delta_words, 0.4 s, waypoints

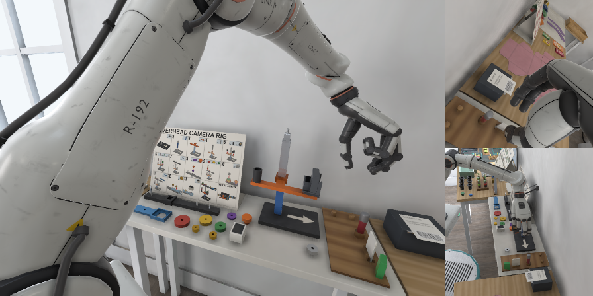R 400 220 525, -1 100 1, 93 1 -36, 37, tips 21 38 176, 34 96 179, 9 96 178, -14 57 93, -31 56 84. Camera 481, 0 31 95, 100 -1 0

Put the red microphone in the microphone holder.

R right 50 down 140 near 1 tipnear 1 ccw 1 tipright 1 close 1t500500500i500501500m500500500r500499501l500500500
